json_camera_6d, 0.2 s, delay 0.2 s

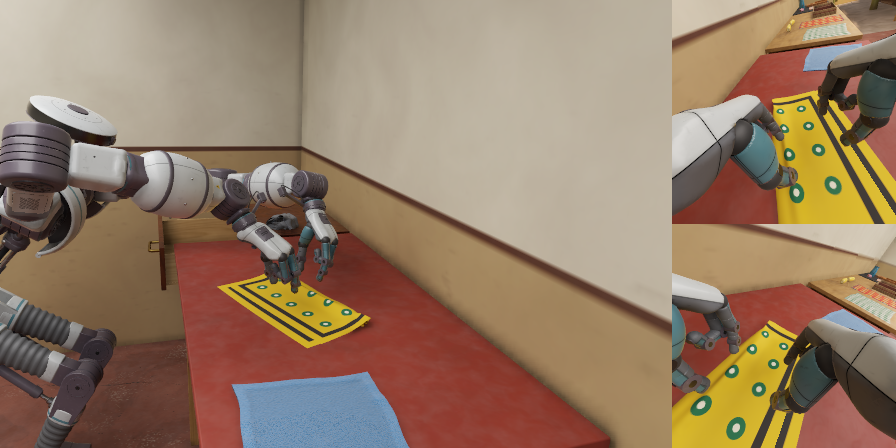R -135 149 1354, 16 88 45, 73 20 -65, 36, tips 21 19 153, 21 97 155, 9 54 93. L -70 126 1450, -28 96 6, -71 -25 65, 36, tips 21 -19 153, 21 -97 155, 9 -54 93. Base. Camera 1379, 4 -96 -26
{"right": {"position": [-0.135, 0.149, 1.354], "rotation": [0.666, -0.430, 0.610, 0.730, 0.205, -0.652], "gripper": 0.036, "thumb": [0.021, 0.019, 0.153], "index": [0.021, 0.097, 0.155], "middle": [0.009, 0.054, 0.093]}, "left": {"position": [-0.070, 0.126, 1.450], "rotation": [-0.639, -0.146, -0.755, -0.715, -0.250, 0.653], "gripper": 0.036, "thumb": [0.021, -0.019, 0.153], "index": [0.021, -0.097, 0.155], "middle": [0.009, -0.054, 0.093]}, "base": [0.000, 0.000, 0.000]}

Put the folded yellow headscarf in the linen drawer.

{"right": {"position": [-0.155, 0.145, 1.359], "rotation": [0.755, -0.430, 0.495, 0.621, 0.226, -0.751], "gripper": 0.036, "thumb": [0.021, 0.018, 0.153], "index": [0.021, 0.097, 0.155], "middle": [0.009, 0.054, 0.093]}, "left": {"position": [-0.060, 0.130, 1.436], "rotation": [-0.736, -0.182, -0.652, -0.615, -0.224, 0.756], "gripper": 0.036, "thumb": [0.021, -0.020, 0.154], "index": [0.021, -0.097, 0.155], "middle": [0.008, -0.054, 0.093]}, "base": [0.000, 0.000, 0.000]}
